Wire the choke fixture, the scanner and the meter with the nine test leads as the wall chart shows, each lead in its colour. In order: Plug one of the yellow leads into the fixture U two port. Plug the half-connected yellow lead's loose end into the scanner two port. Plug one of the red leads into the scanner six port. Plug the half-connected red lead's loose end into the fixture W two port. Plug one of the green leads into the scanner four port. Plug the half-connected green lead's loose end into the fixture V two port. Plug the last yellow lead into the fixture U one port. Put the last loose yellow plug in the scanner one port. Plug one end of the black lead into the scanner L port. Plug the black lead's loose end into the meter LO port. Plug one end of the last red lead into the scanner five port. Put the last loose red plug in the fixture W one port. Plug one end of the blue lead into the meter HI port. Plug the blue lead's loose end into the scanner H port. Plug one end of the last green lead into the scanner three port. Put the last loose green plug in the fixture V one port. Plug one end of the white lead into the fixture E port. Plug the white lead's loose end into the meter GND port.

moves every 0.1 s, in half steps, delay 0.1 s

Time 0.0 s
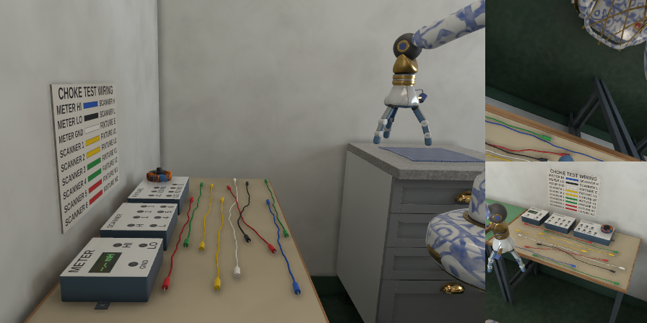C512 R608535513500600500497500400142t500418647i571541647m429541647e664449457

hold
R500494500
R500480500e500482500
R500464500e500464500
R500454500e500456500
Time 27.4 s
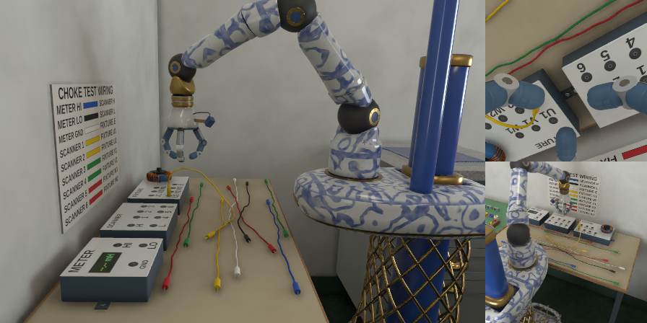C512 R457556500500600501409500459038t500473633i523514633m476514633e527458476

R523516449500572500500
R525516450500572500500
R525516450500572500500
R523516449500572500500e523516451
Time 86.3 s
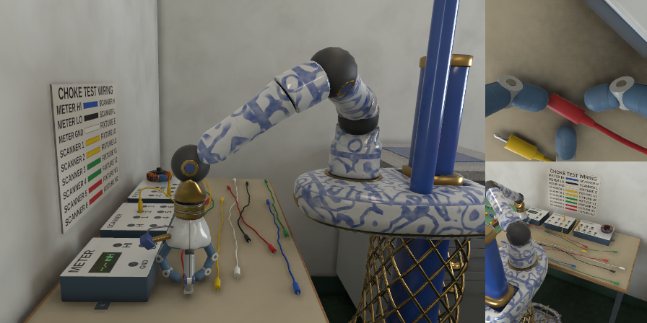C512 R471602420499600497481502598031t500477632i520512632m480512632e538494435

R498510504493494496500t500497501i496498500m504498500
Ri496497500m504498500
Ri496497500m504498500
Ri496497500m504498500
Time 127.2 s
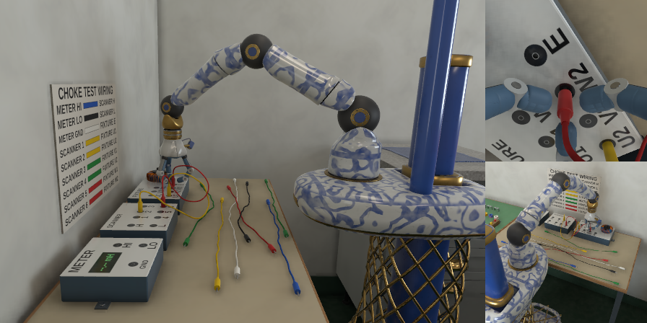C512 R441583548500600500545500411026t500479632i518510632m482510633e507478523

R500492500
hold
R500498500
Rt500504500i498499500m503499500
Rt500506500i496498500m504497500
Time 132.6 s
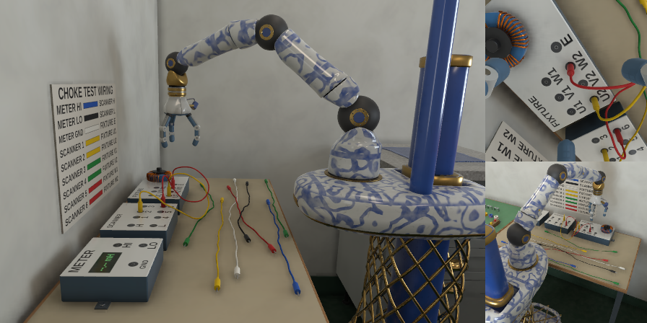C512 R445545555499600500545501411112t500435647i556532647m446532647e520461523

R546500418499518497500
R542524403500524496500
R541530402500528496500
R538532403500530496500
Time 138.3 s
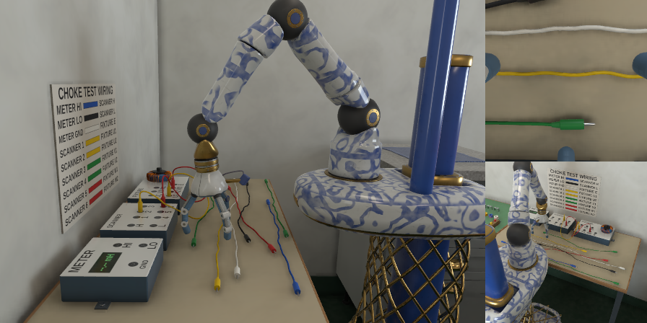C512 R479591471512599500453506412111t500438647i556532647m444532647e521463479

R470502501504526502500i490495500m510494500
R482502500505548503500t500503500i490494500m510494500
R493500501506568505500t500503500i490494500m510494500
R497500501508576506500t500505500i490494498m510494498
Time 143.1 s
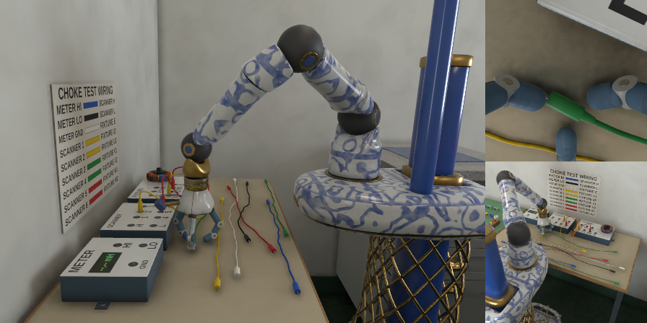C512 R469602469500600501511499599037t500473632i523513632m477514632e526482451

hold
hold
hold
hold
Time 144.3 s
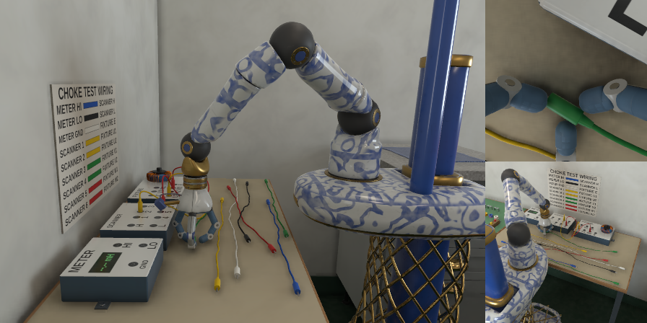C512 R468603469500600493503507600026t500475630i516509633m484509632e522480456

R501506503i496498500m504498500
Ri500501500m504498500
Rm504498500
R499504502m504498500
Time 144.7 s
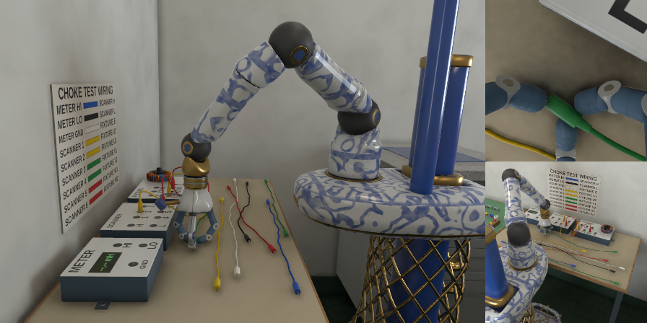C512 R469603469500600493503507600022t500474630i515509633m488507633e522480457

R499496502m504498500
R501486503m504497500
R499478502t500502501i499499499m501500499
R500476500m500500499
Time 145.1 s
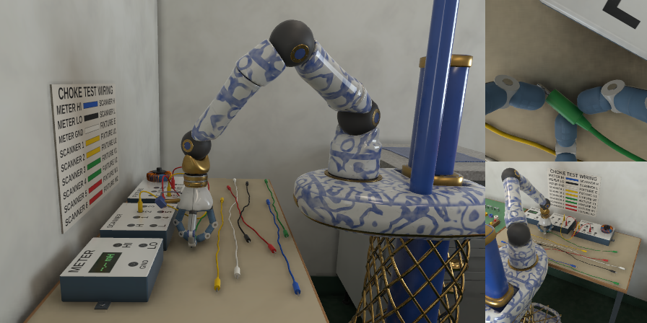C512 R468600469500600493503507600020t500474632i516510633m491504633e523478457

R500486500
hold
hold
hold
hold
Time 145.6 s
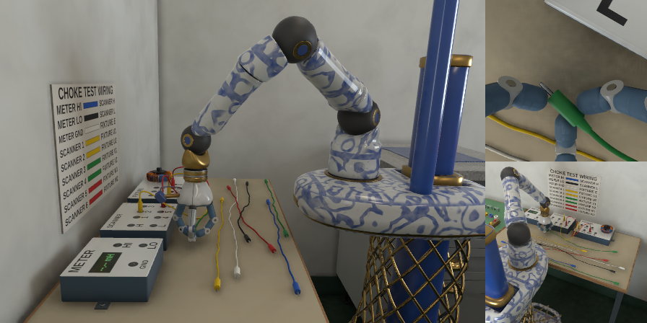C512 R468598469500600493503507600020t500475632i515509632m491505632e524477457

R500508500
R500516500
R500518500
R500516500
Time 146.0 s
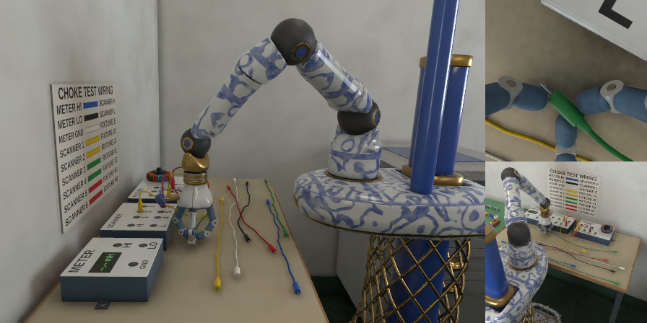C512 R468601469500600493503507600019t500475632i515509632m491505632e523478457

R500510500i501501500m497502500
Rt500499500i505503500m491506500
Rt500498500i508504500m487508500
Ri507504500
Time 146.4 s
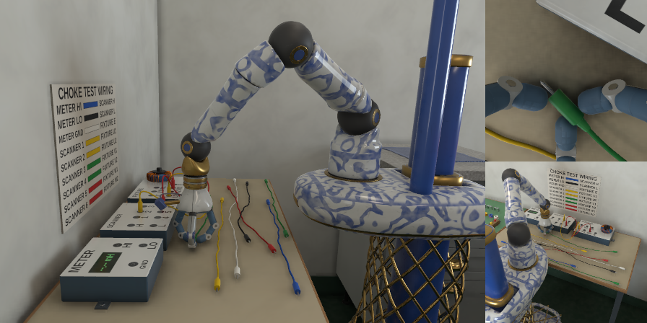C512 R469602469500600493503507600028t500475633i519511632m484510632e522479457

Rm493504500
hold
hold
hold
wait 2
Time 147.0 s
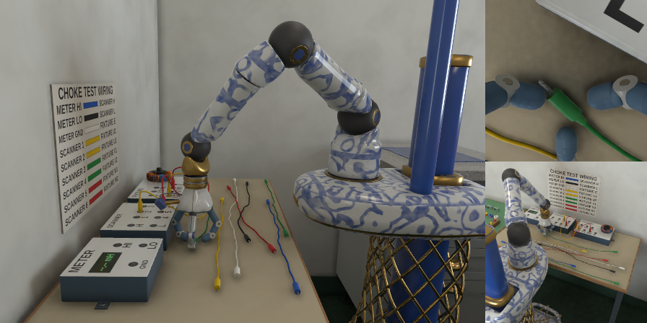C512 R468602469500600493503507600038t500473632i523514632m477514632e522479457

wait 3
R500498500
R501488503503502499500
R502478505504504500500
R502466505507508499500
R502460505510512498500
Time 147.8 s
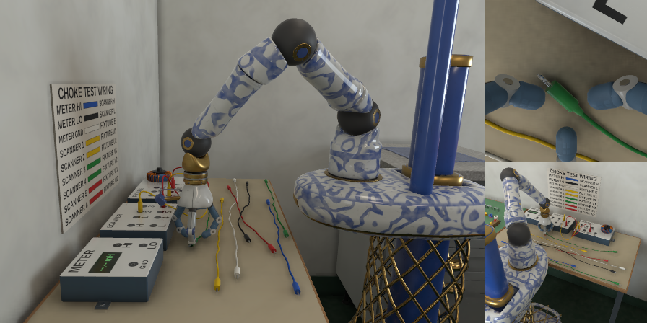C512 R469598470500600496507504600038t500473633i523514632m477514632e525477455

R502464505510510498500
R502474505507506499500
R500486504
hold
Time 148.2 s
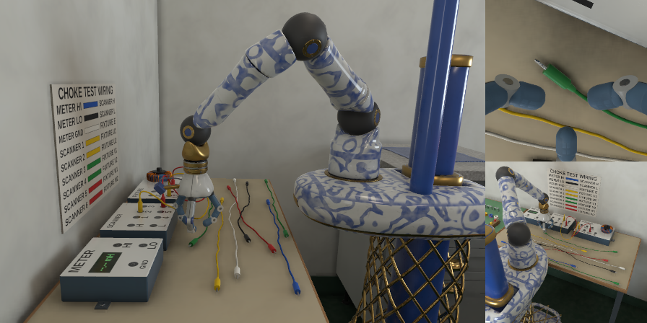C512 R469592471500600501512499599038t500473633i523514632m477514632e529475453

hold
hold
R499504497500504500500
R499508497500510500500
R497510496500512500500
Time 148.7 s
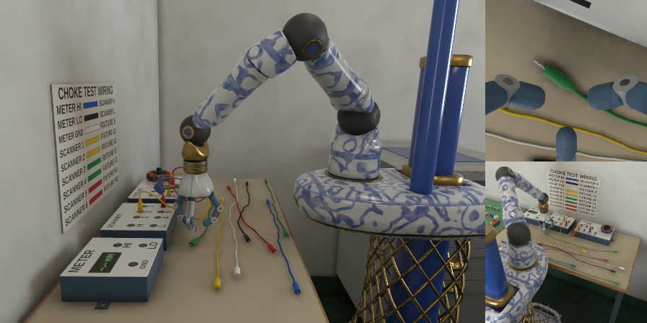C512 R469593471501600502515498599038t500473633i523514632m477514632e528476453

R497508496500512500500
R499508497500512500500
R499510497500514500500
R499510497499514502500
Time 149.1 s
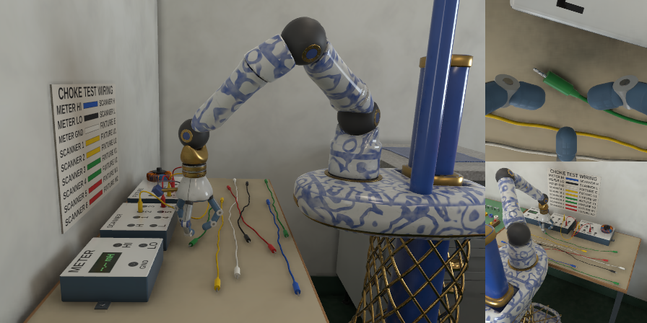C512 R468595470501600502525498597038t500473633i523514632m477514632e528479452

R499508497499512502500
R499508497500512500500
R497508496500512500500e501514489
R497508496500512500500
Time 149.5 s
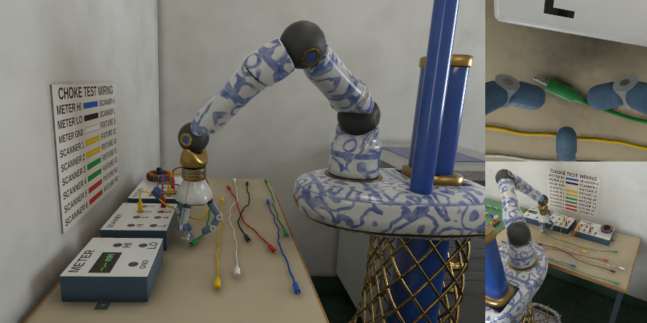C512 R468597470501600501534499594038t500473633i523514632m477514632e527481450

R499508497500512500500
R500510500
R500510500
R500510500
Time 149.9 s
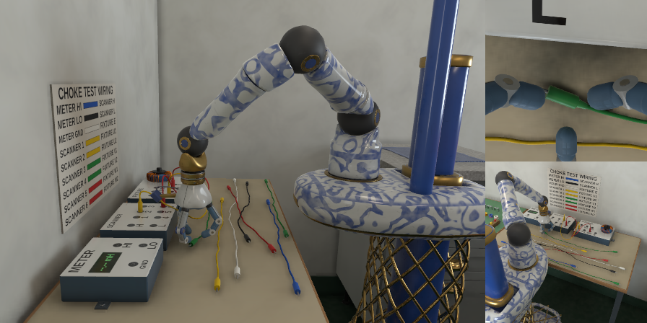C512 R468599469501600501539498592038t500473633i523514632m477514632e527483449

R500510500
R500510500
R500510500
R499510502
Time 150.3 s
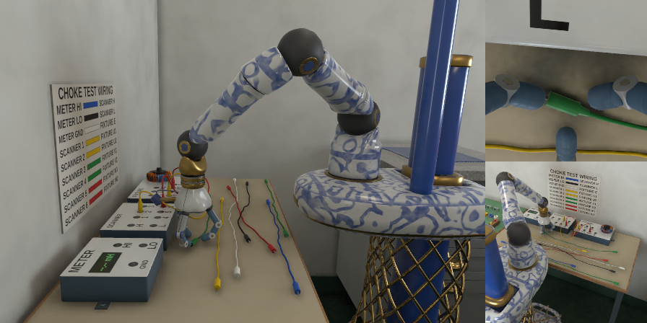C512 R468601469501600501539499592038t500473632i523514632m477514632e526484449

R499512502
R500500500
Rt500499502
Rt500499502
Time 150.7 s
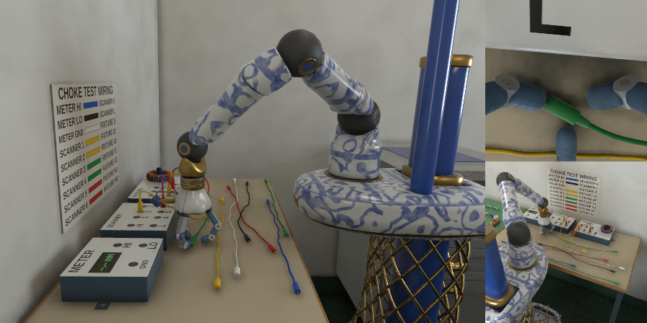C512 R468602469501600501539499592038t500473632i523514632m477514632e526484449

hold
hold
hold
R501504503499500502500t500500501i499499500
R503506504496500504500t500505500i496498500m504497500
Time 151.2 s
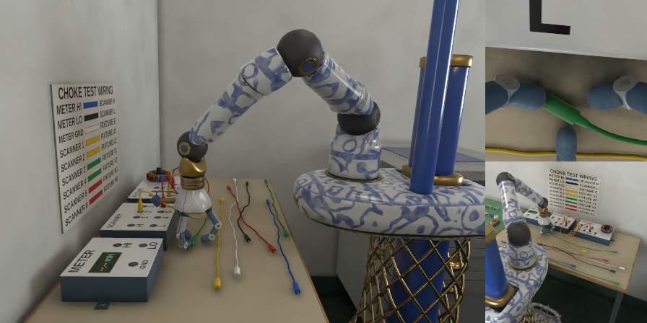C512 R468602469501600501539499592038t500473632i523514632m477514632e526484450

R503508504495500502500
R501508503496500500500t500504500i496498500
R501508503495500502500t500498501i496497500m504498500
R503508504494500504500i496497500m504498500
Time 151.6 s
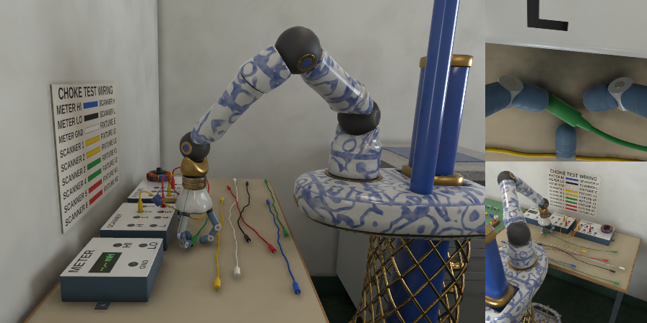C512 R468602469498600497539504592030t500477631i519511632m481511632e524482452

R503508504i496497500m504498500
Ri496498500m504498500
Ri496498500m504498500
Ri496498500m504498500
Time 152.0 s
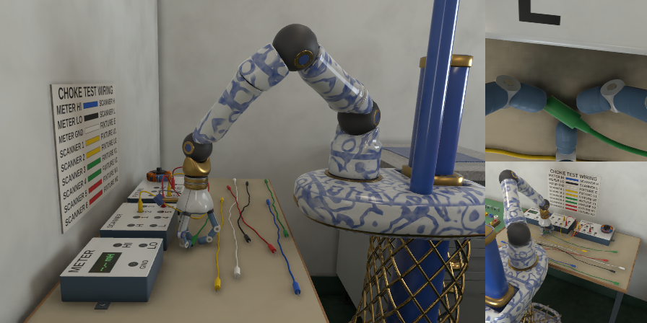C512 R468603469497600494539507592024t500474630i515508633m485509632e524481453

Ri496498500m504498500
Ri496498500m504498500
R502496501t500501502i499500499m501500499
R502486501m500500499
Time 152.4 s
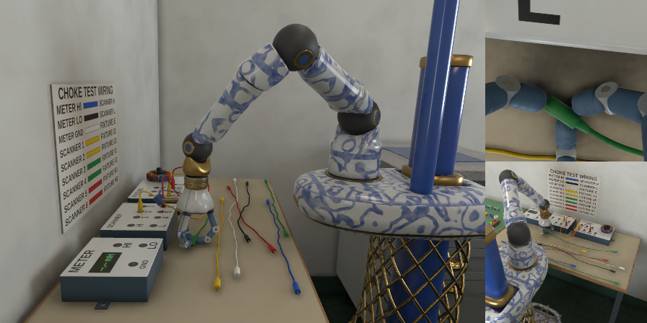C512 R468602469497600494539507592020t500474631i512507633m488507633e524481453

R500478500
R500478500
R500486500
hold
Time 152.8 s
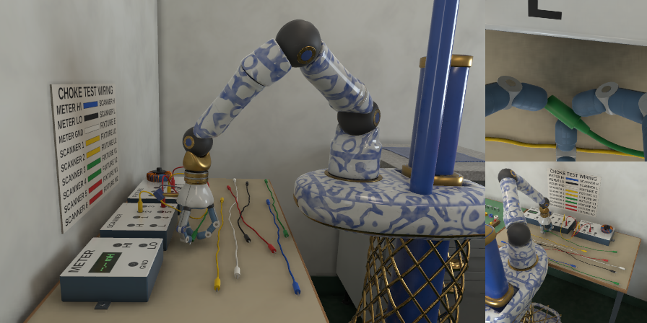C512 R468598469497600494539506592020t500475632i512507632m487507632e526478453

hold
hold
R500496500t500504498i494496496m507496496
R500492500t500511494i485492489m515492489
R500490500t500517489i479488480m521488480
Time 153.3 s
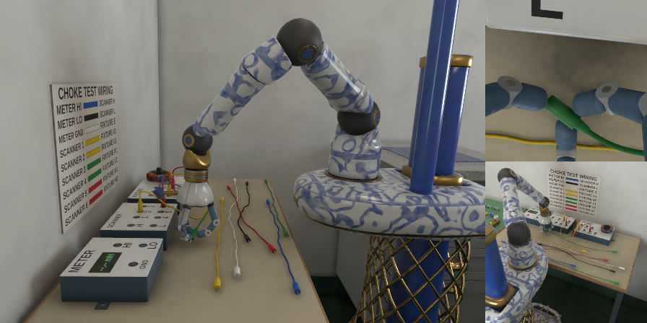C512 R468598469497600494539506592017t500476632i511506632m489507632e526478454

R500490500t500516489i478489479m522488479
R500492500t500517490i479490484m521488482
R500492500t500515493i482491487m518489486
R500490500t500511495i486494491m514491490
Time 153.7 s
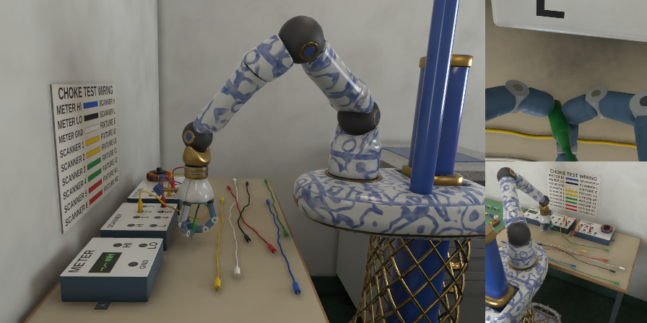C512 R468596469497600494539506592006t500481630i506502628m494504629e527477454

R502492501
R500494500
Ri486494488
R500500500
